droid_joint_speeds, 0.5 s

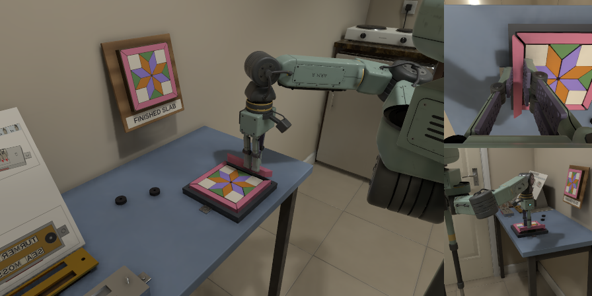R joints 64 98 -76 129 -75 96 -129, 584 11 66, 0 0 -100, -28 96 0, 14. Torso joints 549. Base. Camera 71 487 486, 71 -51 -48, -58 -82 2

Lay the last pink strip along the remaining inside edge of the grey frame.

[0.00, -0.02, -0.04, 0.02, -0.04, -0.02, 0.00, 0.93, 0.000, 0.000, 0.000, 0.000]
